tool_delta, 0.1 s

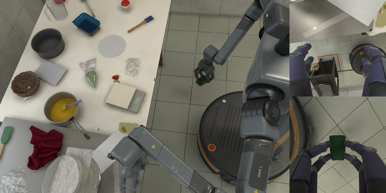R 235 1708 1027, -12 99 -10, -67 -1 74, 32, tips 22 -26 176, 22 26 176, -22 27 176, -22 -27 176. L -149 1149 266, 0 100 0, 34 0 94, 151, tips 22 88 176, 22 -88 176, -22 -88 176, -22 88 176. Camera 1952, -9 88 47, 100 10 0

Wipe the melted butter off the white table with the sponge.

R516511451501501498485t500502500i500497499m500497499r500503499 L500500500
